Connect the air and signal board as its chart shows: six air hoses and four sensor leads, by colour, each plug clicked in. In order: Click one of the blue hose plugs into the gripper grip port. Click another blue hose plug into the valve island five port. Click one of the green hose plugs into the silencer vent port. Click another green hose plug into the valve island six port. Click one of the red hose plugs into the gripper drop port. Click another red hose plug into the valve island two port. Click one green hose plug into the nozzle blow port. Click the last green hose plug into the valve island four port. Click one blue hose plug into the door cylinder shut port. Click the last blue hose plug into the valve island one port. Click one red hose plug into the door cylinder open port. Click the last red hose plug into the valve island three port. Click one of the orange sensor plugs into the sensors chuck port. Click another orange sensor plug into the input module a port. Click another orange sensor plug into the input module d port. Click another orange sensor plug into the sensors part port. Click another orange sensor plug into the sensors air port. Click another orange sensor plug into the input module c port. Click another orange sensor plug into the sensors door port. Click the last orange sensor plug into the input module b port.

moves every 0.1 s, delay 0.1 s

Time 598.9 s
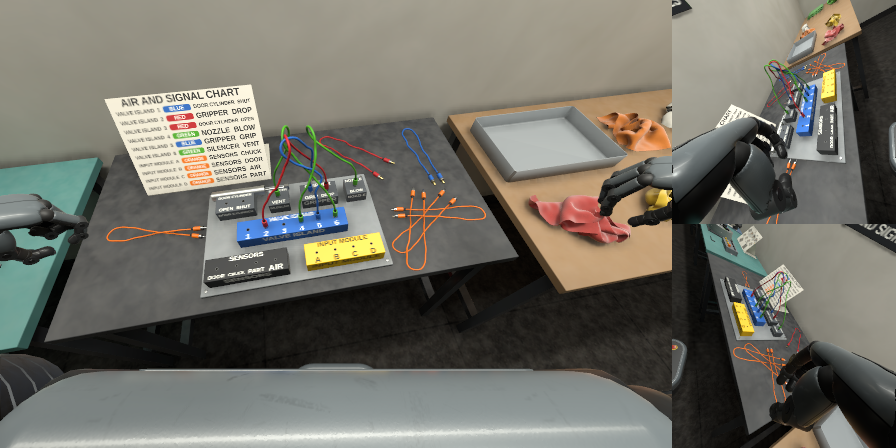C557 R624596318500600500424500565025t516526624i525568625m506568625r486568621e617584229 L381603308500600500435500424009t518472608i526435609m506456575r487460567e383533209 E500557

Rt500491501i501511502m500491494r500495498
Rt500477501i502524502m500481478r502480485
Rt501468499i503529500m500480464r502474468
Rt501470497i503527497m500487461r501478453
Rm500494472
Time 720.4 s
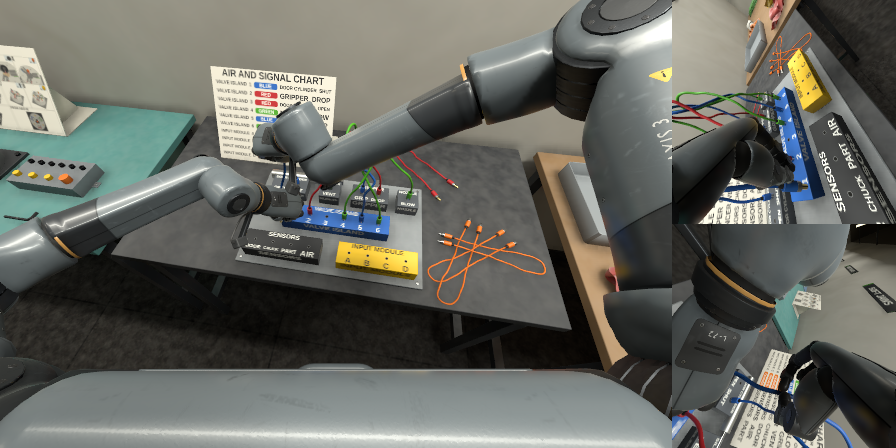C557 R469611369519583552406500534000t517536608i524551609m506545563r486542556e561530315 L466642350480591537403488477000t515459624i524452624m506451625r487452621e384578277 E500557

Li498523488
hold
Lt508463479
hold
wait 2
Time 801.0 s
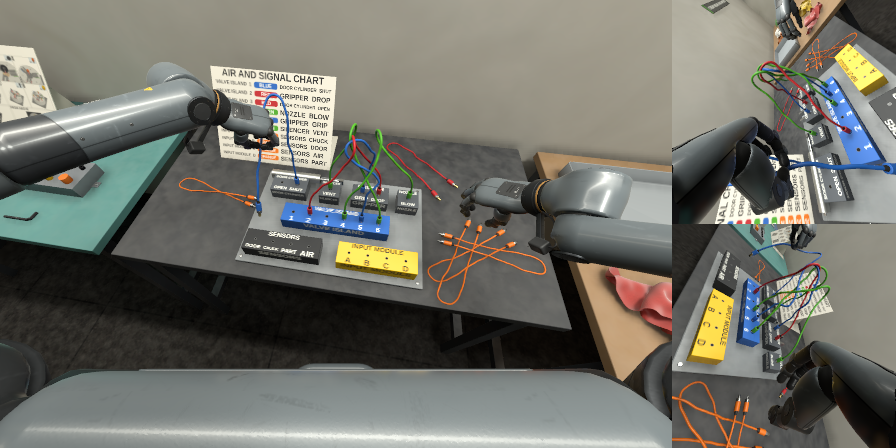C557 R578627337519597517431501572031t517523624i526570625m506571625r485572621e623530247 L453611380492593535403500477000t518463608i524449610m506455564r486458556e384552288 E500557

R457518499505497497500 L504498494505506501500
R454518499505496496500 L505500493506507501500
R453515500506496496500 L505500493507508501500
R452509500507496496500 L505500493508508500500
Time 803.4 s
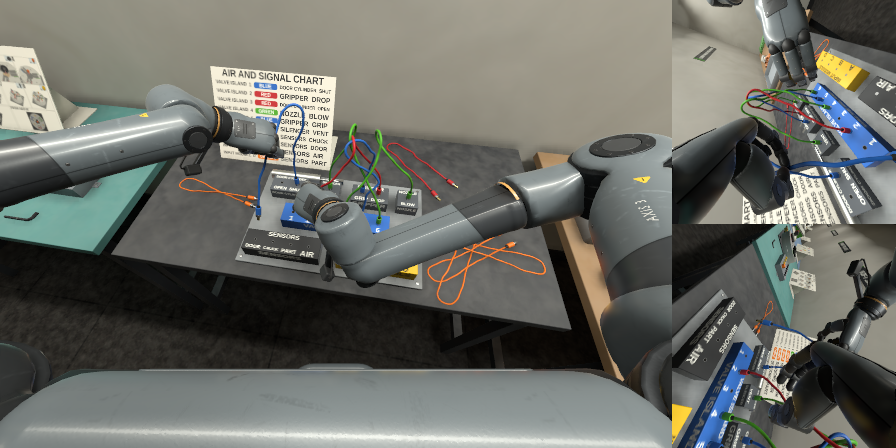C557 R492623341530576558414495551029t517524624i526569625m506569625r485570621e585563308 L457611375500584555400500500000t518463608i524449610m506455564r486458556e380552283 E500557

R500500499
R500500498
hold
hold
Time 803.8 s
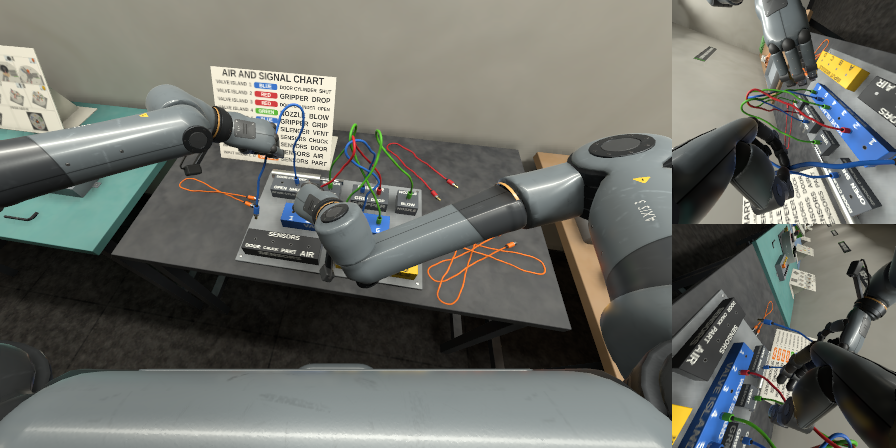C557 R492623341530576558414495551029t517524624i526569625m506569625r485570621e585563308 L457611375500584555400500500000t518463608i524449610m506455564r486458556e380552283 E500557

hold
hold
hold
hold
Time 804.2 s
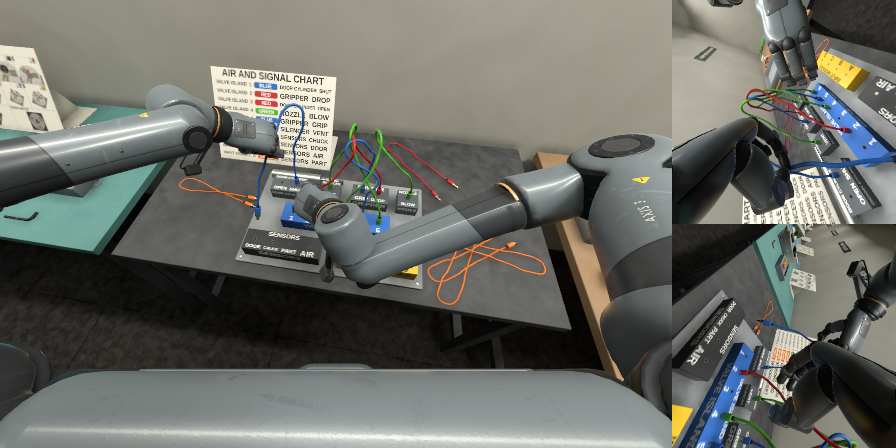C557 R492623341530576558414495551029t517524624i526569625m506569625r485570621e585563308 L457611375500584555400500500000t518463608i524449610m506455564r486458556e380552283 E500557

hold
hold
hold
hold
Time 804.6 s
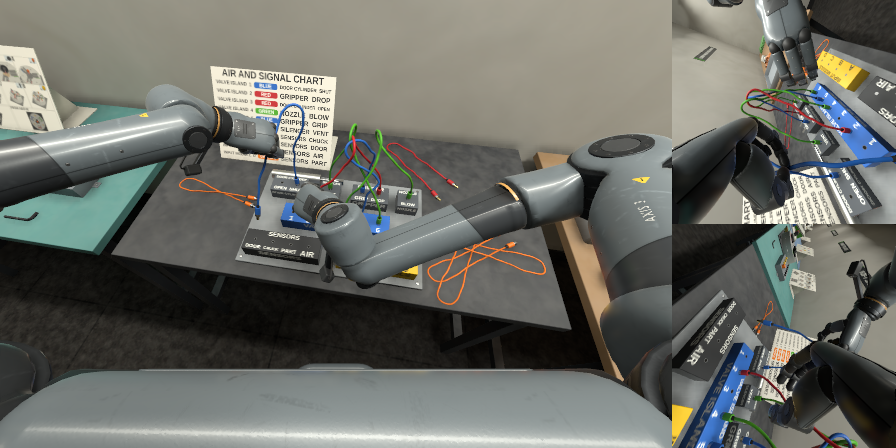C557 R492623341530576558414495551029t517524624i526569625m506569625r485570621e585563308 L457611375500584555400500500000t518463608i524449610m506455564r486458556e380552283 E500557

R483501500497500502500t500501500i500499500r500499500
R465502501494500504500e472506511
R457502502493500504500e466506512
R457502502493500504500e468507509
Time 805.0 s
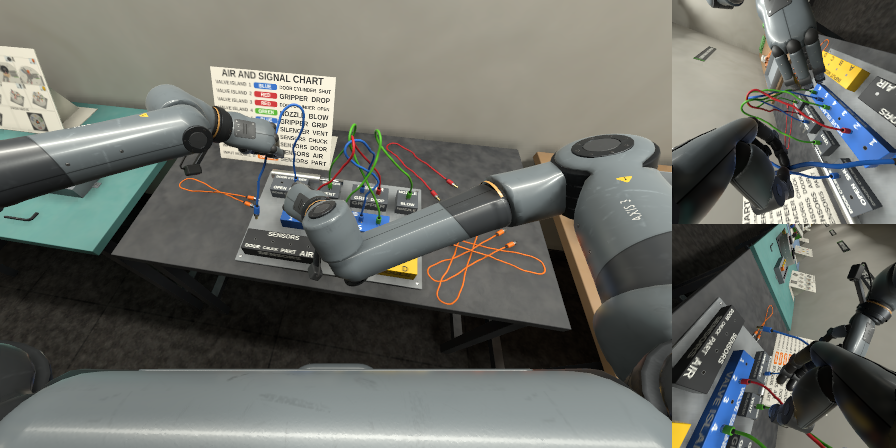C557 R484624341528579554415495552028t517524624i525569625m506569625r485569621e579564310 L457611375500584555400500500000t518463608i524449610m506455564r486458556e380552283 E500557

R458502501493500505500e468507507
R458502501493500505500e468507505
R459502501493500505500e468507503
R459502502493499505500e468505502
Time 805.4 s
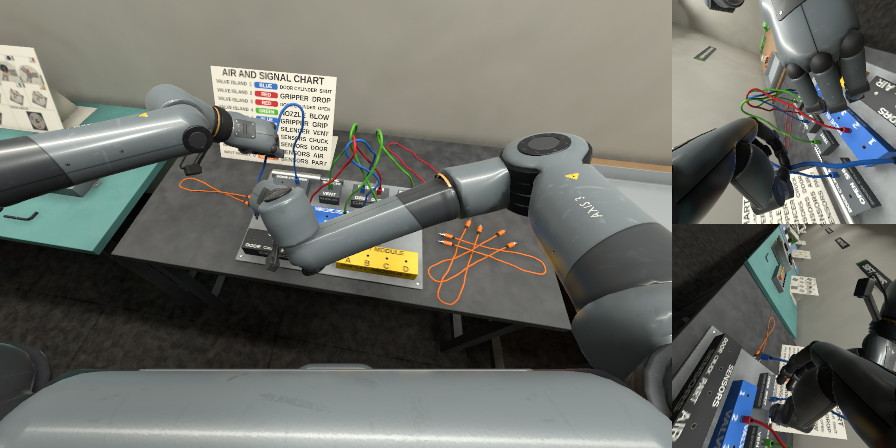C557 R466625342523586545415495553028t517524624i525568625m506569625r485569621e565567314 L457611375500584555400500500000t518463608i524449610m506455564r486458556e380552283 E500557

R461503503494499505500
R465504504495500505500i500501500
R475508508496500504500
R485511512497500503500
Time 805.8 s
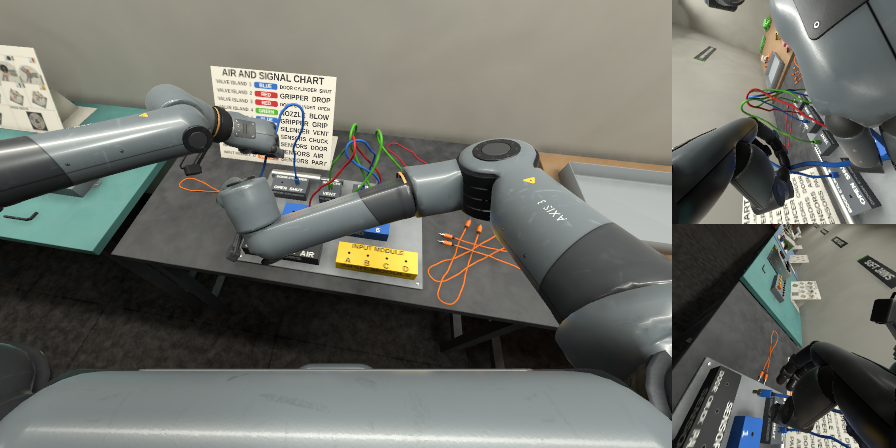C557 R448627343517592536416495553028t517524624i525568625m506569625r485569621e551570314 L457611375500584555400500500000t518463608i524449610m506455564r486458556e381552283 E500557

R495514515
R501516517
R503515515
R502511511
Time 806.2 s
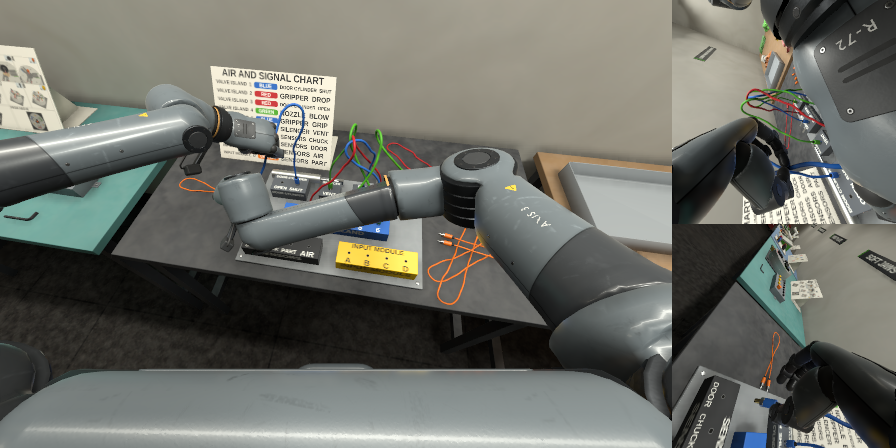C557 R444633349515593533416494554028t517524624i526569625m506569625r485569621e547573313 L457611375500584555400500500000t518463608i524449610m506455564r486458556e380552283 E500557

R501506505
hold
hold
hold
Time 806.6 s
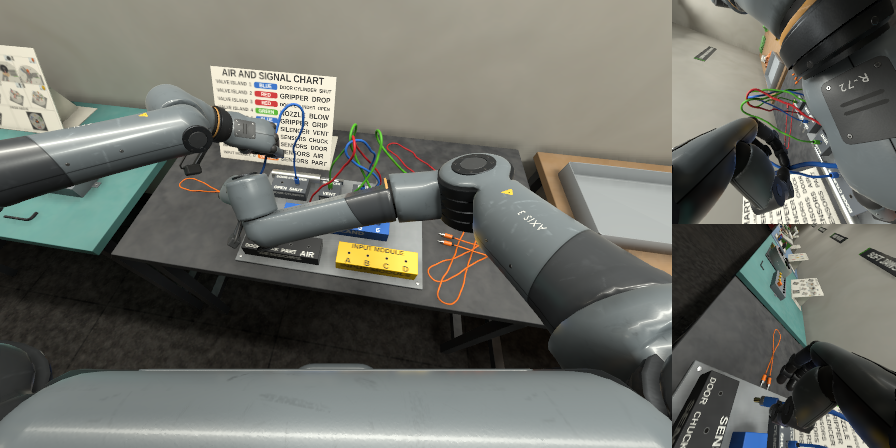C557 R445636352514593533416494553028t517524624i526569625m506569625r485569621e547574312 L457611375500584555400500500000t518463608i524449610m506455564r486458556e380552283 E500557

hold
hold
hold
hold
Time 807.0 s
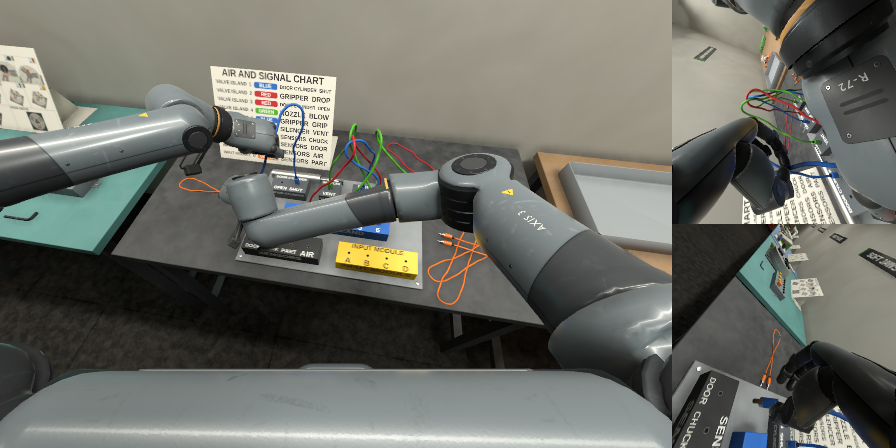C557 R445636352514593533416494553028t517524624i526569625m506569625r485569621e547574312 L457611375500584555400500500000t518463608i524449610m506455564r486458556e380552283 E500557

hold
hold
hold
hold
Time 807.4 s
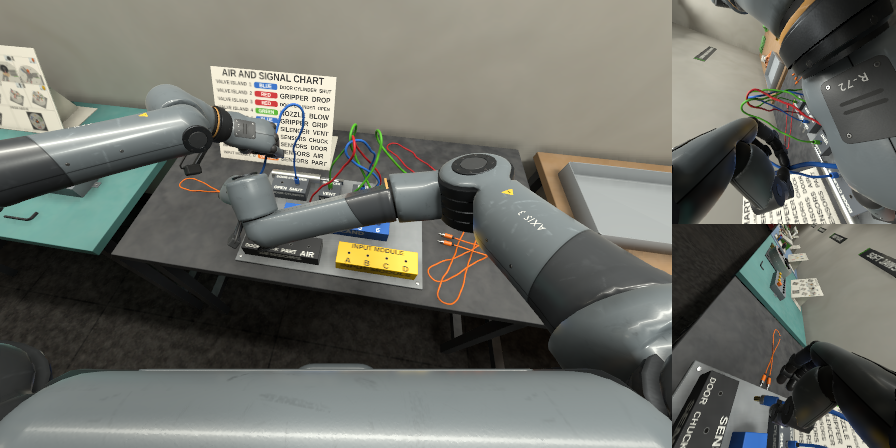C557 R445636352514593534416494553028t517524624i526569625m506569625r485569621e547574312 L457611375500584555400500500000t518463608i524449610m506455564r486458556e380552283 E500557

hold
hold
hold
hold
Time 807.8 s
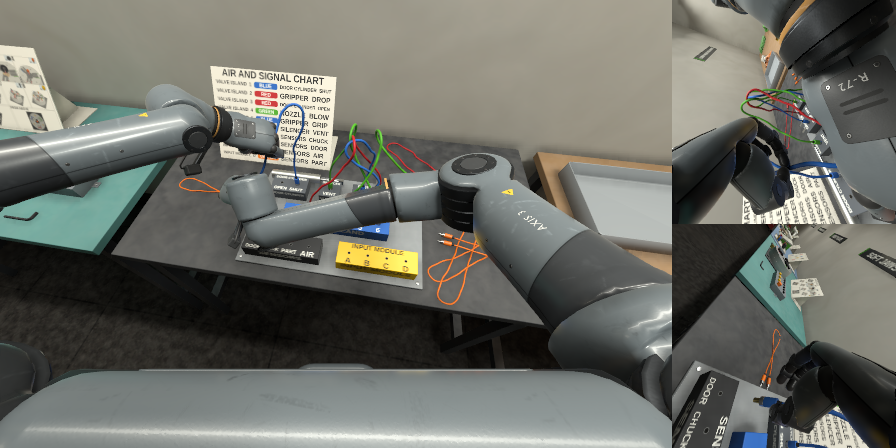C557 R445636352514593534416494553028t517524624i526569625m506569625r485569621e547574312 L457611375500584555400500500000t518463608i524449610m506455564r486458556e380552283 E500557

hold
hold
hold
R502505502t500502500i500498500m500499500r500498500
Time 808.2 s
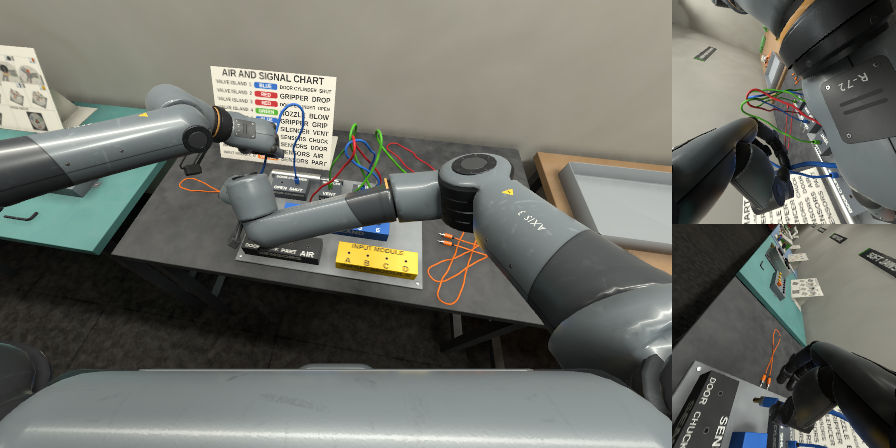C557 R445636352514593534416494553028t517524624i526569625m506569625r485569621e547574312 L457611375500584555400500500000t518463608i524449610m506455564r486458556e380552283 E500557

R503510504500499500500t500504500
R504512505t501511497i500494498m500497499e501500500
R504511505499500501500t500502500i500498500m500499500e500501500
R503509504t500498500i500500501m500499500
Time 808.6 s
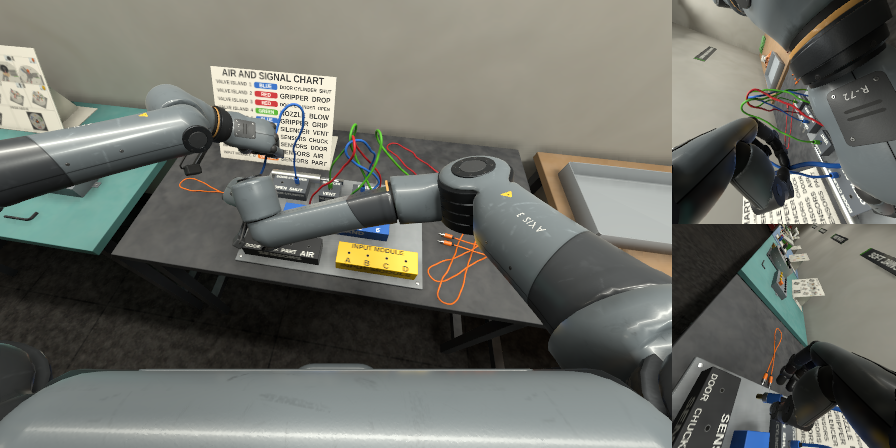C557 R446639354514593534415494553022t517529623i525567624m506568624r486567621e547575312 L457611375500584555400500500000t518463608i524449610m506455564r486458556e380552283 E500557

R502507503i500502501
R501504501m500499500
hold
hold
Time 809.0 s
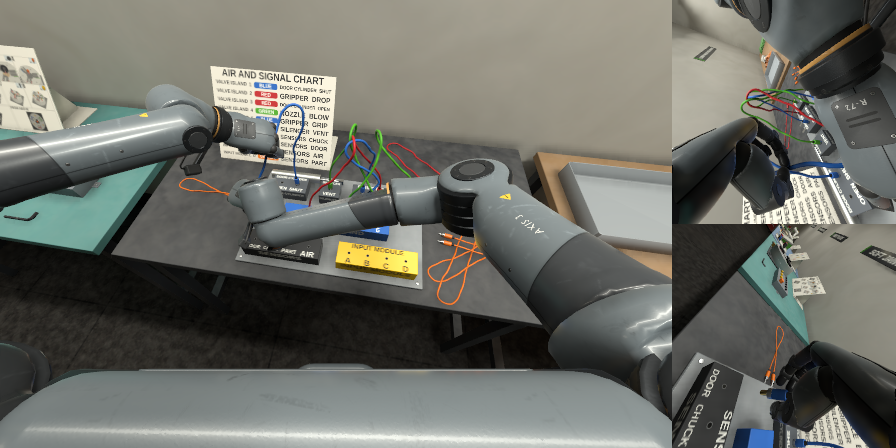C557 R447643355513594533415493553023t517527623i525566625m506567624r486567621e548576311 L457611375500584555400500500000t518463608i524449610m506455564r486458556e380552283 E500557

hold
Rt500505500i499495500m500496500r500495500
hold
Ri499494500m500496500r500494500
Rt500504500i499494500m500495500r501494500
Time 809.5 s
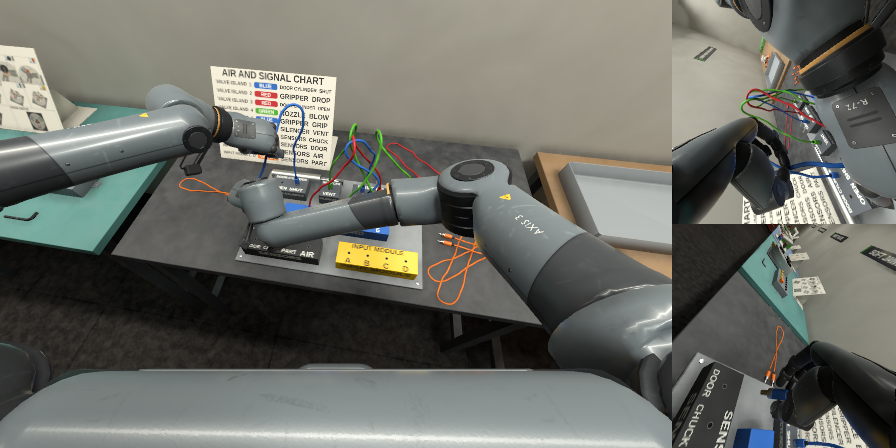C557 R447643355513594533415493553017t517530623i525563625m506564624r486564621e548576311 L457611375500584555400500500000t518463608i524449610m506455564r486458556e380552283 E500557

Rt500503500i499494500r500494500
Rt500504500i499494499m500495500r501494500
Rt500500499i500498499m500499500r500494500
Rt502514496i499492497m500497499
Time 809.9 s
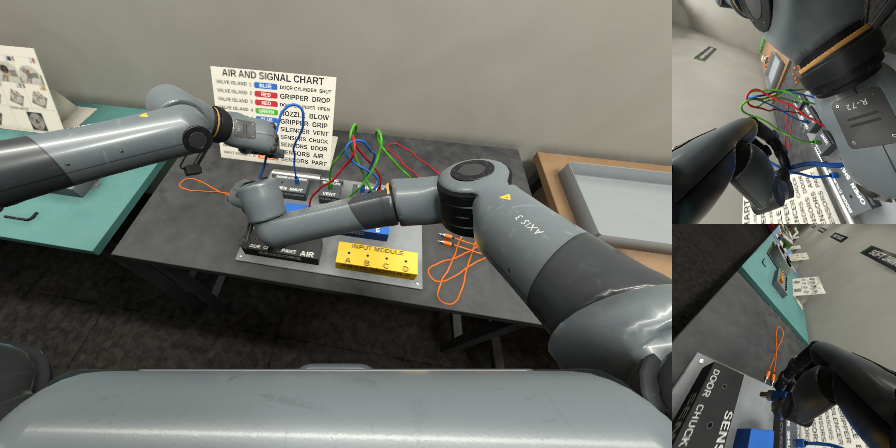C557 R447643355513594533415493553010t517532624i524558625m506560625r487557621e548576311 L457611375500584555400500500000t518463608i524449610m506455564r486458556e380552283 E500557

Rt504528488i499485493m500494496
Rt505537482i498479490m500490495
Rt505534483m500489494
Ri498479490m500488494
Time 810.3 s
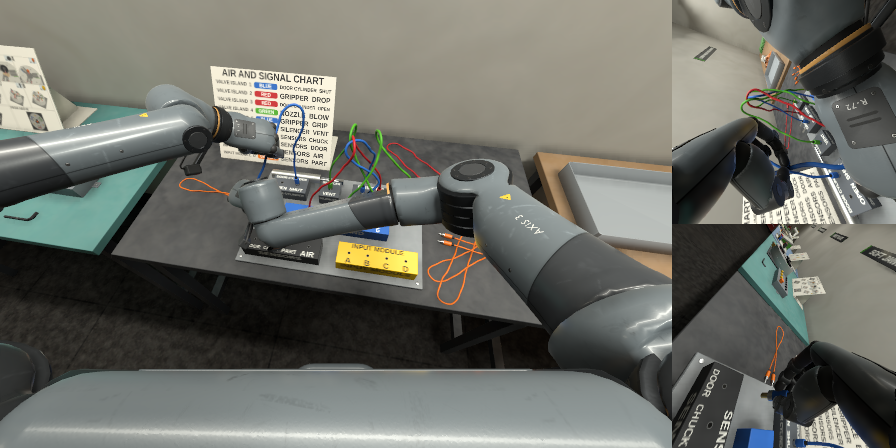C557 R447643355513594533415493553006t516536622i524557624m506560624r487553621e548576311 L457611375500584555400500500000t518463608i524449610m506455564r486458556e380552283 E500557

Rm500487494
hold
hold
hold
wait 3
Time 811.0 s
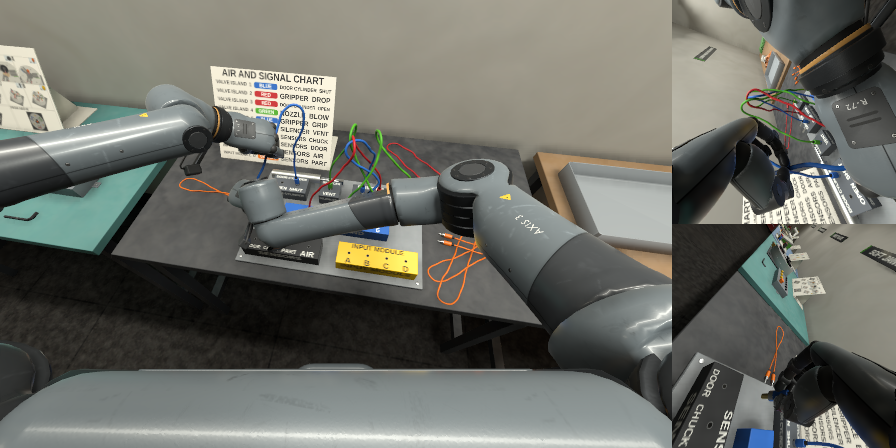C557 R447643355513594533415493553005t516537622i524556624m506560625r487553621e548576311 L457611375500584555400500500000t518463608i524449610m506455564r486458556e380552283 E500557

hold
R511505502506502498500 L510503503
R522510504512504496500 L518507506
R525513506513505495500 L521509509
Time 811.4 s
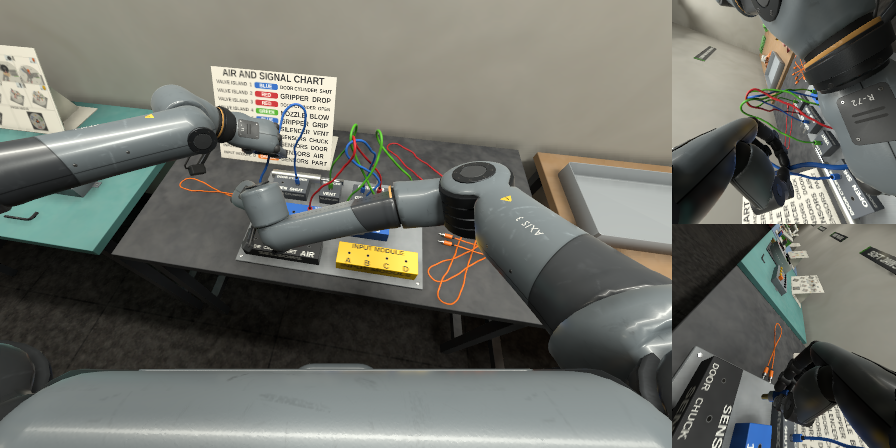C557 R450644356516591538416492554004t516537622i524555624m506561625r487553621e549577311 L460612376500584555400501500000t518463608i524449610m506455564r486458556e382553284 E500557

R524513510513506495500i499482492m500485493 L519510513
R520514513511505496500 L515510516
R516515514509504496500 L511510516
R513515513506503497500t507529486i499484492m500486493 L508510514
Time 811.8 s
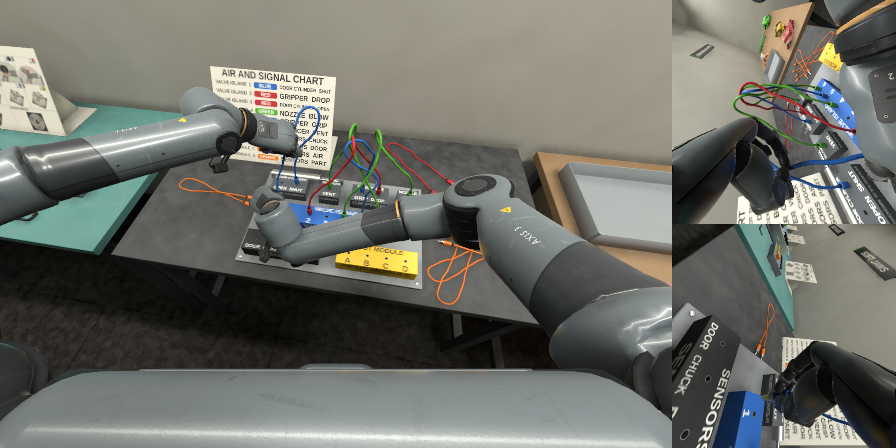C557 R460649361525582552420487559004t515537622i524554624m506561625r487553621e552581309 L467617382500584554400500500000t518463608i524449610m506455564r486458556e386558291 E500557

R510514510t507530486e500503499 L505511511
R507513506t508532484i499483491m500485492 L503510507
R504512503t507529486i499484493m500486493 L503510503
R501510500t506523490i499488495m500487494 L501509501
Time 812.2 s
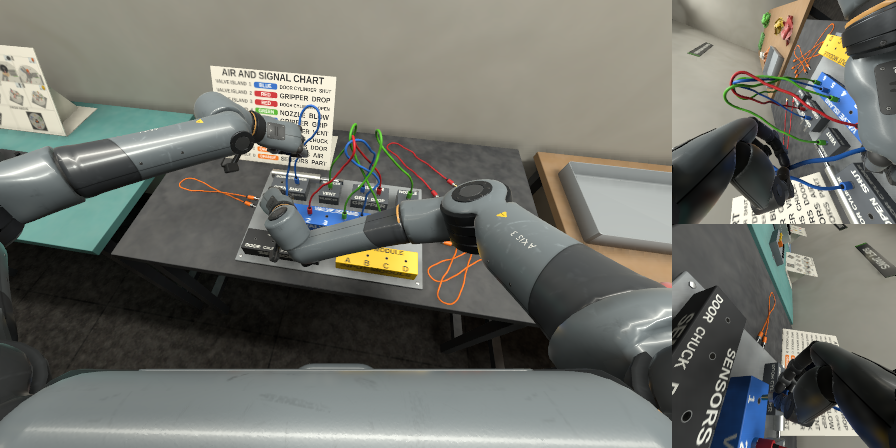C557 R464655365528579554421487560004t516537622i524554624m506561625r487553621e551583308 L469622386500584554400500500000t518463608i524449610m506455564r486458556e391561295 E500557

R500508499t507527488i499486494m500486493 L500506500
Rt507530485i499483492m500485492 L500503500
R500502499t507532484i499482491
Rt507533484i498481491m500483492r500498500
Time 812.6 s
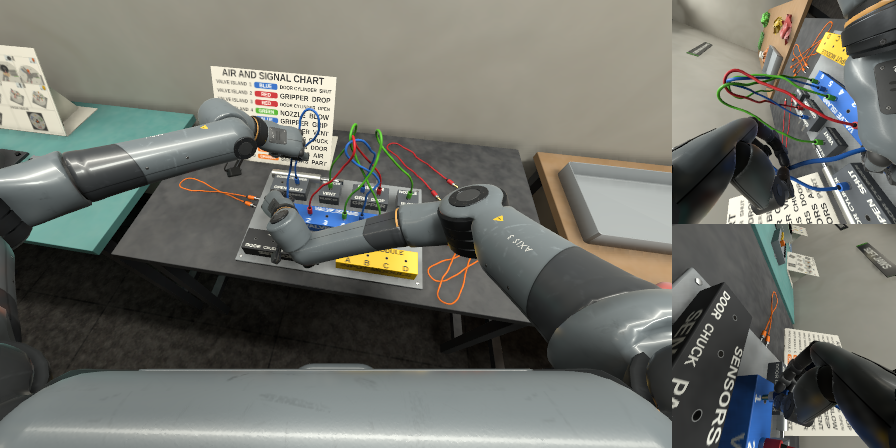C557 R464657365528579554421487560004t516537622i524554624m506561625r487553621e551585308 L470624386500584555400500500000t518463608i524449610m506455564r486458556e392563295 E500557

hold
hold
R502501500503499501500
R505501500505498502500t506534483i498479490m500486494
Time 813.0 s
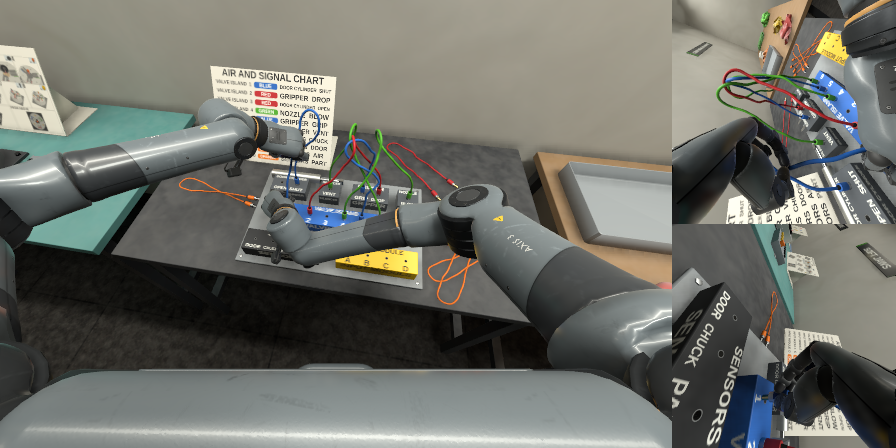C557 R464657365528579555421486560004t516537622i524554624m506561625r487551621e551585307 L470624386500584555400500500000t518463608i524449610m506455564r486458556e392563295 E500557

R504502502504499502500
R502503503
R501502503
R501502504i498479490m500484493r500498499
